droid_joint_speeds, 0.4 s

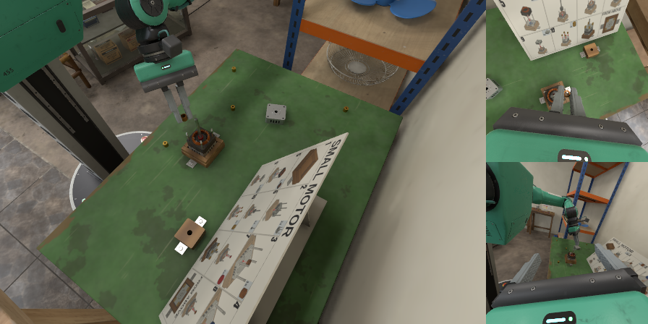R joints -26 49 44 133 -37 75 -82, 323 -309 330, 14 99 -7, 90 -10 42, 110. L joints 92 39 -99 132 -121 71 69, 486 63 184, 43 -25 -87, -51 -86 0, 13. Torso joints 639. Base. Camera 795 -177 617, -27 42 -87, 84 54 0

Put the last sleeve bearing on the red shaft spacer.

[0.00, 0.00, 0.00, 0.00, 0.00, 0.00, 0.00, 0.00, -0.09, 0.18, -0.04, 0.03, -0.10, -0.06, -0.09, 1.00, -0.001, 0.000, 0.000, 0.000]
